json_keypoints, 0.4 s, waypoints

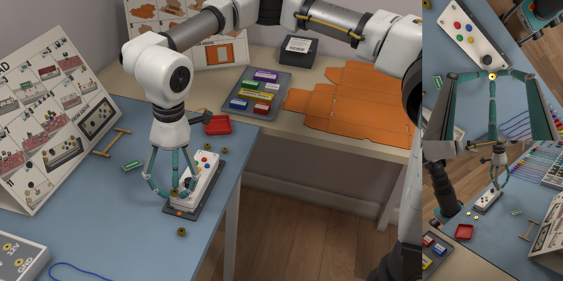R 509 44 854, 0 0 -100, -38 92 0, 25, tips 0 -19 200, 16 10 200, -16 9 200. Base. Camera 197 564 1470, 31 -72 -62, -92 -40 1
{"arm": {"points": [509.1, 44.1, 974.1, 517.8, 23.5, 854.1, 500.7, 64.7, 854.1], "thumb": [0.0, -18.5, 199.7], "index": [16.1, 9.5, 199.7], "middle": [-16.4, 9.4, 199.8]}, "base": [0.0, 0.0, 0.000]}

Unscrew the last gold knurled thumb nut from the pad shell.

{"arm": {"points": [510.0, 44.0, 971.0, 509.8, 34.0, 851.0, 510.4, 54.0, 851.0], "thumb": [0.0, -11.1, 197.8], "index": [8.5, 4.4, 197.8], "middle": [-8.0, 4.3, 197.9]}, "base": [-0.1, 0.1, 0.000]}
